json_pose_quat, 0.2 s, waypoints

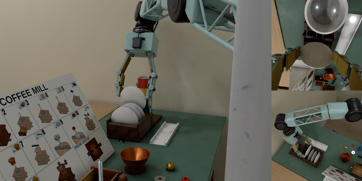R 933 393 151, -42 12 -90, -27 -96 0, 107. Base. Camera -204 278 454, 96 9 -25, 9 -100 -1
{"arm": {"position": [0.933, 0.393, 0.151], "rotation": [0.033, -0.965, 0.134, 0.224], "gripper": 0.107}, "base": [0.000, 0.000, 0.000]}

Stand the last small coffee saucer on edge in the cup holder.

{"arm": {"position": [0.933, 0.392, 0.143], "rotation": [0.033, -0.965, 0.134, 0.223], "gripper": 0.097}}
